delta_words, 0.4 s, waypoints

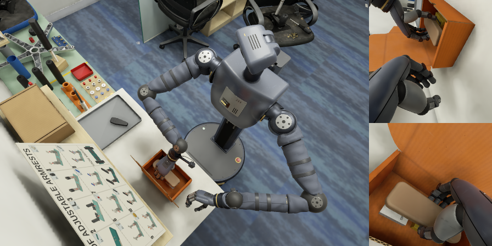R -9 1212 309, 0 100 0, -70 0 -71, 50, tips 15 13 124, 21 78 125, 4 78 125, -12 79 122, -26 76 109. L 130 1159 138, -49 74 -46, 71 4 -70, 23, tips 15 -28 124, 21 -66 125, 4 -66 126, -12 -67 122, -28 -70 110. Base. Camera 2015, 7 89 45, 100 -7 0

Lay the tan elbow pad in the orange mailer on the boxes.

R right 1 down 23 tipaway 0 close 14t499500500i500499500m500499500r500498500l500501500 L right 0 open 1t500500500i500500500m500500499r500500500l500500500 B500500500
